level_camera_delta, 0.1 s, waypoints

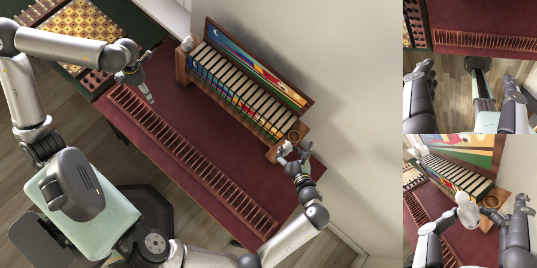R 404 1169 317, -10 50 86, 100 7 7, 33, tips 0 -27 144, 23 89 140, 0 23 146, -23 79 145. L -173 1045 502, 0 100 0, 74 0 -67, 126, tips 0 76 145, 23 -74 147, 0 -74 147, -23 -74 147. Base. Camera 1552, 6 95 30, 100 -6 0

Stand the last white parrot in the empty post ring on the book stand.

R539499556500486500486t500520493i500499501m500469487r500500500 L500500499500500500500 B500499500
